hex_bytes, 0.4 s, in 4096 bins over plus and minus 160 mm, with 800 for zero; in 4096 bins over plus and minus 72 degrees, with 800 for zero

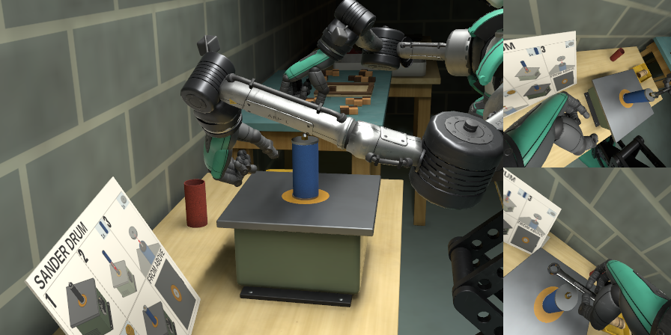R 93 295 1299, 0 100 1, -97 0 24, 1, tips 18 34 106, 18 58 108, 6 43 68, -10 41 61, -21 38 54. L 2 297 987, 71 51 48, 70 -60 -39, 20, tips 15 -23 124, 15 -71 125, 6 -43 75, -10 -40 66, -21 -39 60. Base. Camera 633, -1 30 95, 100 4 0

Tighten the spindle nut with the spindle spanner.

BC87C38797FB7FF843FFF80080080080080080080080080080080080080080080082278C81576C90668DCAF800800800800800800800800800800800800800800800800800800
